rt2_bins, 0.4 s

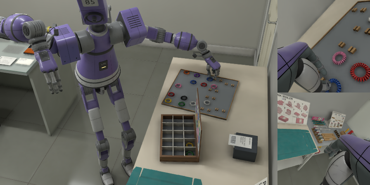R 431 -321 572, 0 0 -100, 100 0 0, 96, tips 15 -12 123, 21 106 124, 4 106 125, -13 107 122. L 166 684 42, 0 0 -100, -92 -40 0, 5, tips 15 -33 124, 16 -61 125, 6 -44 74, -10 -40 66. Base. Camera 1574 -434 1397, -71 30 -64, 43 90 -6

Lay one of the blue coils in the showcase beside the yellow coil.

0 128 128 128 128 128 128 0 128 128 128 128 128 128 128 128 128 128 128 128 128 128 114 128 128 128 241 128 128 128 128 128 128 128 128 128 128 128 128 128 128 128
